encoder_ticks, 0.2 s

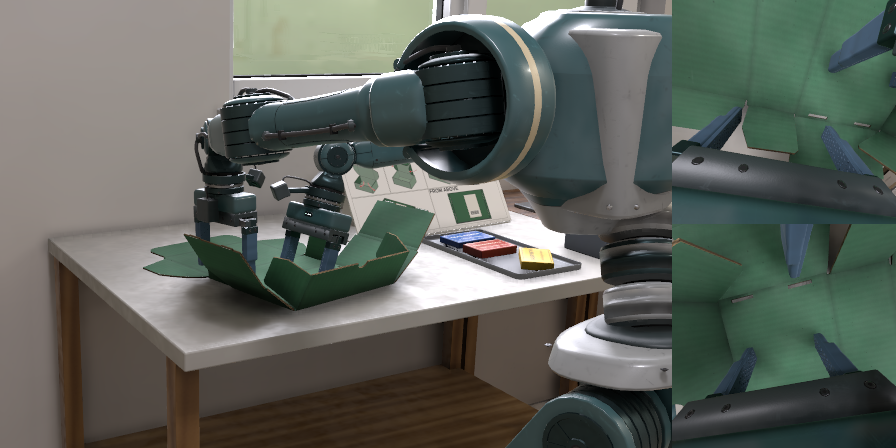R joints 70 11 -87 68 83 -67 -36, 511 34 17, -1 31 -95, 100 2 0, 80. L joints 78 10 -90 42 85 -82 -57, 601 123 38, -5 0 -100, -100 -1 5, 110. Torso joints 329. Base. Camera -579 1004 465, 70 -67 -23, -69 -73 3
2848,2178,1056,2827,2996,1286,1635,80,2933,2162,1029,2521,3011,1111,1395,110,329,0,0,2048

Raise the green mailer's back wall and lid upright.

2837,2172,1051,2809,2994,1295,1624,80,2936,2188,1032,2577,3012,1097,1424,110,329,0,0,2048
